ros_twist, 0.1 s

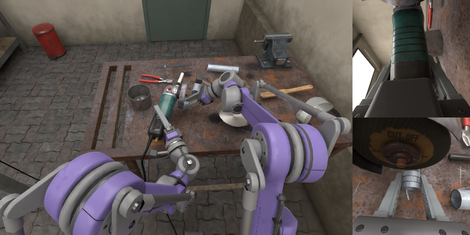R 581 -83 22, 22 66 -72, 94 -34 -2, 35. L 470 38 101, 92 39 2, 0 5 -100, 59. Camera 33 -5 665, 59 -4 -80, -7 -100 0

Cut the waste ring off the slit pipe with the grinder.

right_twist: {linear: {x: 0.001, y: -0.001, z: -0.021}, angular: {x: 0.00, y: 0.00, z: 0.00}}
right_gripper: {position: 0.000}
left_twist: {linear: {x: 0.000, y: 0.000, z: 0.000}, angular: {x: 0.00, y: 0.00, z: 0.00}}
left_gripper: {position: 0.050}
